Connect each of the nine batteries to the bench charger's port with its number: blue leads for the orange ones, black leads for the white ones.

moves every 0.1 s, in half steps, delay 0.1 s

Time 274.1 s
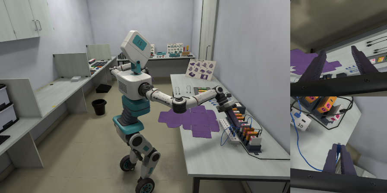C524 R641670484542578453536438430011e544626485 L508668718553582477541500591070e400627719

R530482529473426525500
R532482528472426523500
R532480528471426521500
R531484526467426519500
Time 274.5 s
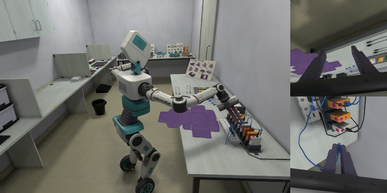C524 R648666490551578463576439475011e545625485 L508668718553582477541500591070e400627719

R531490522466426517500
R532498516465426515500
R534508511463426512500
R533518506461426508500e497498499
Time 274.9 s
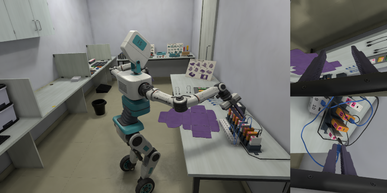C524 R655664495558577474580452535011e546625486 L508668718553582477541500591070e400627719

R533524502458428508500e497498499
R535524501459430505500e501500502
R538526501460432502500e505498504 Le500502500
R538528501462436501500
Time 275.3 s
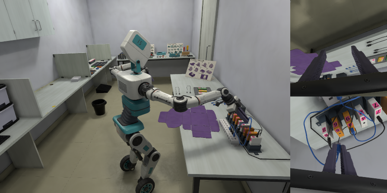C524 R662668496565575485549475583011e546625486 L508668718553582477541500591070e400627719

R539530500468448500500
R540534498475462501500
R534526499486478499500
R524520498
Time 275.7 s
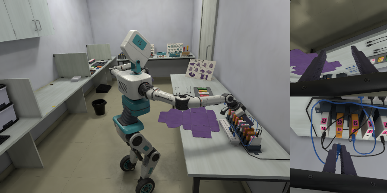C524 R671675496569573494512497599011e550623490 L508668718553582477541500591070e400627719

R512510498497498499500
hold
hold
hold
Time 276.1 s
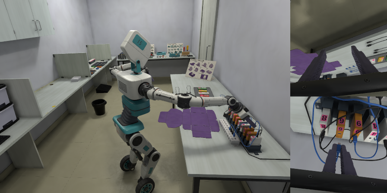C524 R675678496569572494508500600011e553623492 L508668718553582477541500591070e400627719

hold
R500510500
R499520498501500502500
R501528497
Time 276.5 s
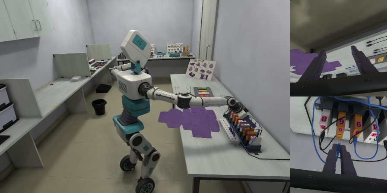C524 R674680495569572494508500600011e553624492 L508668718553582477541500591070e400627719

R501530497
R500528500
R500520500
R500516500
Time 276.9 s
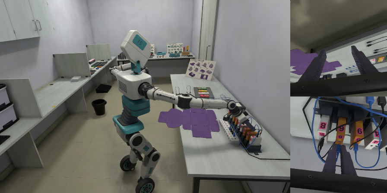C524 R674685495569573495508500600011e554624493 L508668718553582477541500591070e400627719

R500516500
R499522498
R499532498
R499540498
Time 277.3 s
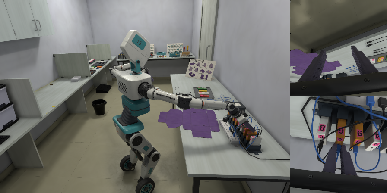C524 R674687495570571495508500600011e554625493 L507668718553581477541500591070e400627719

R499538498
R496526498
R499516498
R499506498
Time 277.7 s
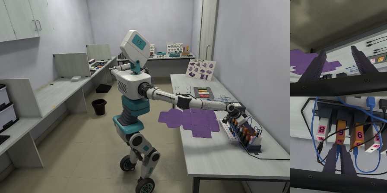C524 R675688495570571495508500600011e554626493 L507668718553581477541500591070e400627719

R499498498
R500496500
hold
hold
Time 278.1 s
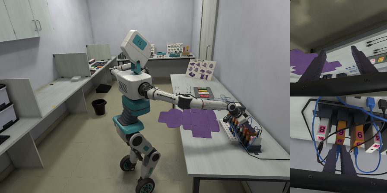C524 R675688495568573495508500600011e554625493 L508668718553582477540500591070e400627719

R500498500500500500510 L500500500500500500491
R500498500500500500507
hold
R498498501
R493494500
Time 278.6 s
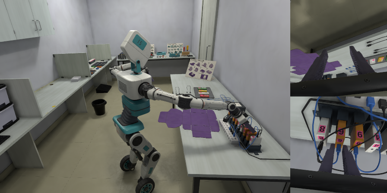C524 R675687495568573495508500600021e555625493 L508667718553582477540500591061e400627719

R487486501
R478474501500500500504
R471462503500500500540
R467450507503502501540
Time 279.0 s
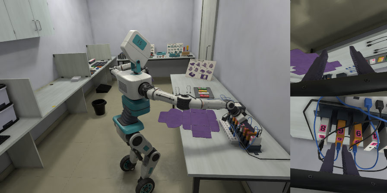C524 R672684495568573494508500600018e551625490 L508668718553582477541500591061e400627719

R467438514505504501540
R471426526515510503528
R479418540527518503500
R486414556540528505500
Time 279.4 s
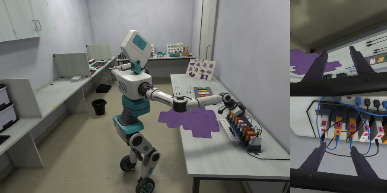C524 R665671498568573496512494599070e546625486 L508668718553582477541500591061e400627719

R490414568551538508500
R489422569556544509500
R485434566560548512500
R481450564559552515500e514472517
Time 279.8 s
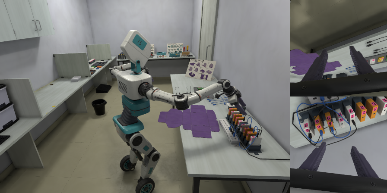C524 R661650514564577506543458580070e550620489 L508668718553582477540500591061e400627719

R477464561558554517500e512476514
R475478558558554520500
R472492555556554521500
R470496552554556522500
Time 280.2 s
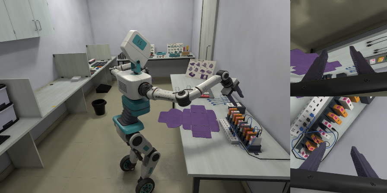C524 R657644525558580515571441539070e552617491 L508668718553582477540500591061e400627719

R467496551553556525500
R465498552553556527500
R464498550551558528500
R462498547547558530500
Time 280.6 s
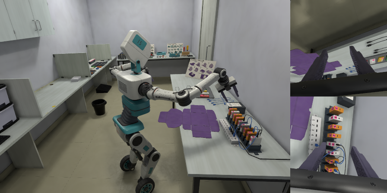C524 R648643538550583525586456475070e552617492 L508668718553582477541500591061e400627719

R460498546546558531500
R457500545545558534500
R456500544544560537500
R455504542542560538500
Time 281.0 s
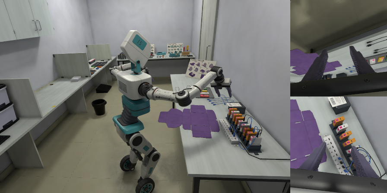C524 R640643547544584532574487434070e552617491 L508668718553582477541500591061e400627719

R454510540538560538500
R453516538537560541500
R451520539536560542500
R450526538534560543500
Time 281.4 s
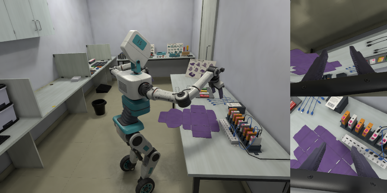C524 R630644556535585539534528410070e551619490 L508668718553582477541500591061e400627719

R451530535532560544500
R449532536530560548500
R448534534528560549500
R447534533525560548500
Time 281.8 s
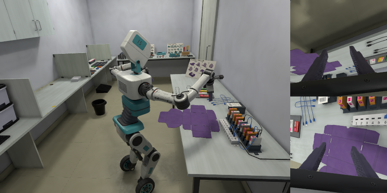C524 R618652565525585546471552419070e548622487 L508668718553582477541500591061e400627719

R446532531523560549500
R448532530522560550500
R448532530520558551500
R446532526518558552500
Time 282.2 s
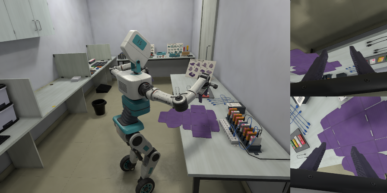C524 R607658571517585551428546448070e546624486 L508668718553582477541500591061e400627719

R446530526516558553500
R451528523513552550500
R458524519510544542500
R471516514508532530500
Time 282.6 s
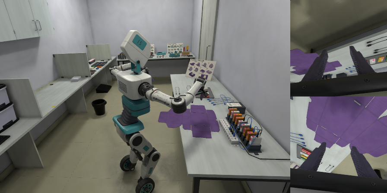C524 R595665577506583556401512494070e543626483 L508668718553582477541500591061e400627719

R482510508504520519500
hold
R498500501501502502500
R500500500
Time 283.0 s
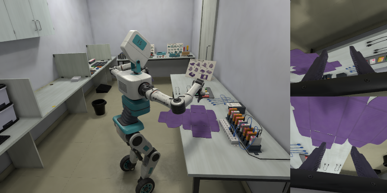C524 R591667579504582557400500507070e542626483 L508668718553582477541500591061e400627719

hold
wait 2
L501500502
hold
hold
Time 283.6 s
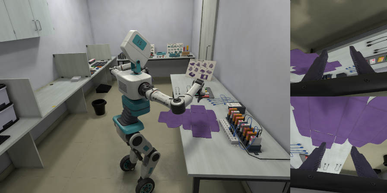C524 R591667579504582557400500507070e542626483 L508668718553582477540500591061e400627719

hold
B499500502
B498500508
B496500518
B493500527
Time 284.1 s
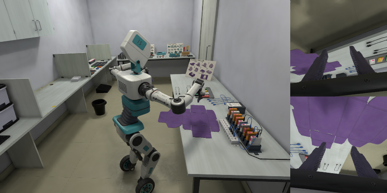C524 R591667580503582557400500506070e543626483 L506668718553582477540500592061e398627718

L498500501 B491500536
R498498501 B489499544
R499500503 L498500501 B487499551
B485499558
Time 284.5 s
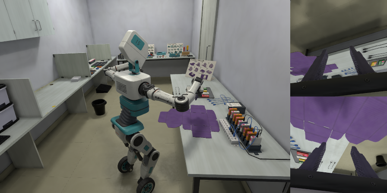C524 R588667595496582557400500494070e554626494 L486668721555582484528500596061e376627705

B484499565
B483499570
R501500502 L500498500 B482499573
B481499576
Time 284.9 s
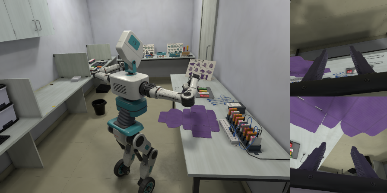C524 R581667614486582556403500476070e563626507 L458668720557582494510500599061e355627688

R500500500500498500500 L497500499 B480499579
B480498581
R499498498500500500500 L500500500 B480498580
R500500500 B481499579
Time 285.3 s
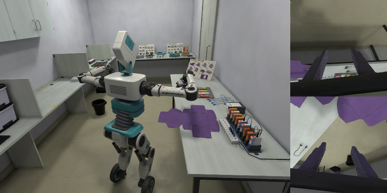C524 R565667638473582550412500453070e574626530 L420668712557582508486500599061e328627655

R500500500 B481499576
B482499573
L502500499 B483499569
B484499564
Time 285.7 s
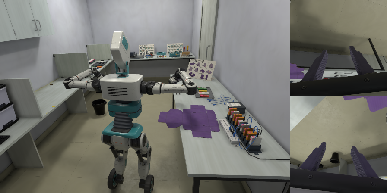C524 R545667657462582543425500434070e579626554 L387667695554582521464500593061e310627619

B486499557
B488499550
B489499543
R502500499 L501500502 B491500535
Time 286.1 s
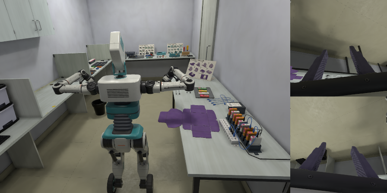C524 R527667667455582535438500421070e578626573 L365667677549582531447500585061e303627588

B494500526
L501500502 B496500516
R503500501500502500500 L504502502 B498500507
B502500500
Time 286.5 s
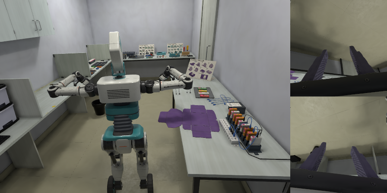C524 R518667671452582531445500416070e577626581 L356667667546582535440500580061e302627574

B508500495
R501502502 B515500490
B522500486
B529500482
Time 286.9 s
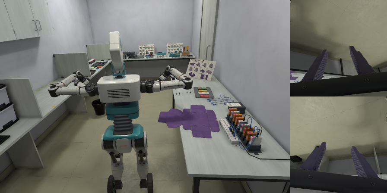C524 R520667673453582532443500418070e577626582 L357667671547582534442500581061e302627579

B535499478
L501500502 B541499474
B546499471
L501500502 B551499468
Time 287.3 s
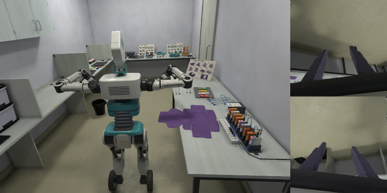C524 R527667683455582536438500422070e579626588 L365667692549582531447500585061e303627603

B555498465
B559497462
L501500502 B563497459
R502500499 B566498457
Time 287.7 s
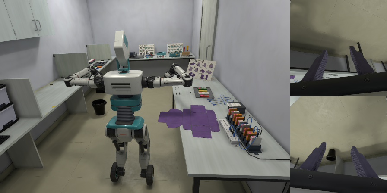C524 R540667697459582540430500429070e581626597 L380667723552582525456500590061e309627642

B569498456
B570497456
B571497455
B571497454
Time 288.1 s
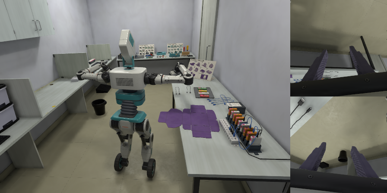C524 R558667712465582545421500439070e586626608 L404668760555582518469500595061e322626689

B571497454
B570497455
B569497456
B567497458
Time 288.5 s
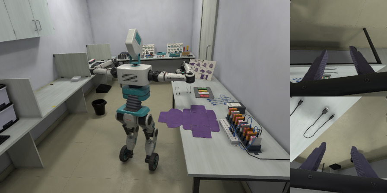C524 R583667727472582550412500452070e594626621 L437668798557582509484500599061e349626746

B564498460
B560498462
R500500500 B556498464
B551498467
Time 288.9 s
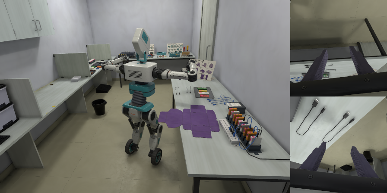C524 R603667736479582553407500463070e601626629 L467668825558582502496500600061e372626783

B546499470
L499500498500500500500 B541499473
B536499477
B530500481
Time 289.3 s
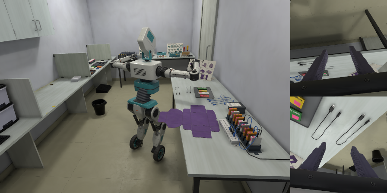C524 R617667740483582555404500470070e605626633 L489668839557582497505500600061e387626802

R498500501 L497498499 B523500486
B516500490
B509500494
hold
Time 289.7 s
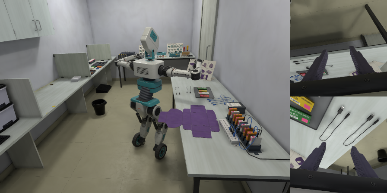C524 R625667743485582555403500475070e609626636 L501668848557582494509500600061e399626814

B500500496
B500500492
B501500486
B501500481
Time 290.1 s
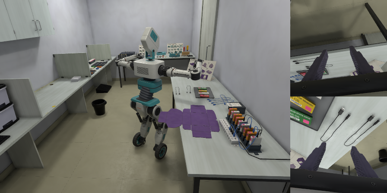C524 R626667741486582556403500476070e608626635 L504667848557582494511500599061e401626816

B501500476
R501500497 L502500499 B502500471
B502500466
B502500461
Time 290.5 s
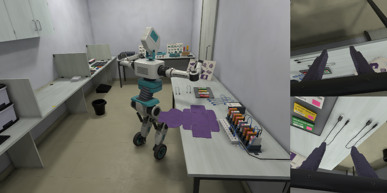C524 R628667732490582557401500483070e602626627 L514667847557582490518500598061e409626823

B502500457
B502500453
R500500500 B502500448
B502500444
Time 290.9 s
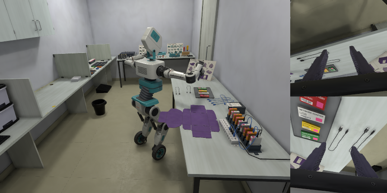C524 R630667715498582557400500497070e591626614 L532667844555582482531500595061e424626834

L502500499 B502499440
B503499437
B503500433
R500500500 B503500430
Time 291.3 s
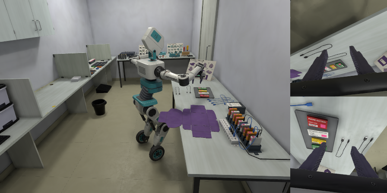C524 R628667690508582557401500515070e572626599 L556667835551582473547500588061e449626845

R499500498 B503500427
B503500425
B503500423
B503500421
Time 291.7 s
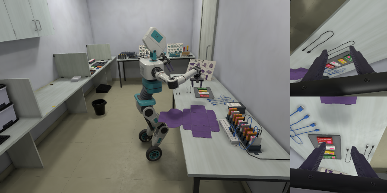C524 R621667662521582554407500536070e545626585 L583668819543582462566500575061e480626853

B503500419
B504499417
B504499416
B503500415
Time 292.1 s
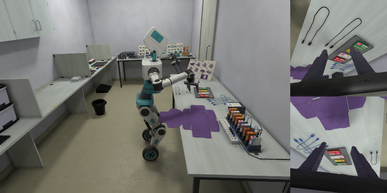C524 R605667633533582547419500558070e513626577 L607668795532582453582500557061e516626853

B503500415
B504500415
R500500500 B504500415
B503500416
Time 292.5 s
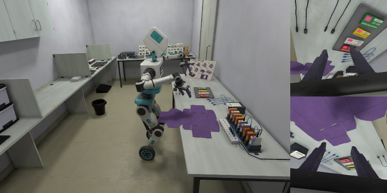C524 R582667608544582537437500577070e478626578 L626668764519582446594500533061e553626843

B503499417
B503499418
B504500419
B503500421
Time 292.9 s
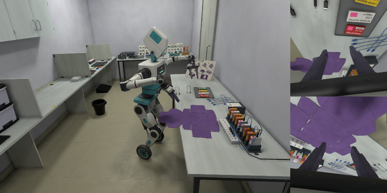C524 R553667590552582524459500591070e445626588 L635668729504582443600500508061e585626825

B503500423
B503500425
B503500428
B503500431
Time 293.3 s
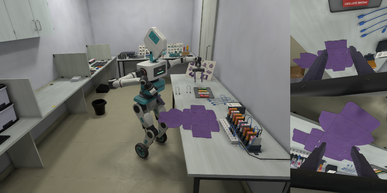C524 R523667580556582511481500598070e418626604 L636667696491582443599500484061e610626801

B503500435
B503500438
R502500499 B502500442
B502500445
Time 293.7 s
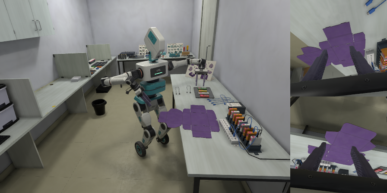C524 R493667578557582498504500600070e394626627 L630668666478582447593500462061e629626771

B502500449
B502500454
L501500502 B502499459
R501500502 B502499463
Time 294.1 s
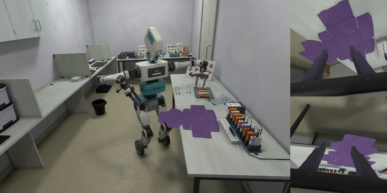C524 R476667580557582490517500598070e386626639 L623668648471582450587500450061e636626756

B501500468
R502500499 B501501473
B501500478
B501500483
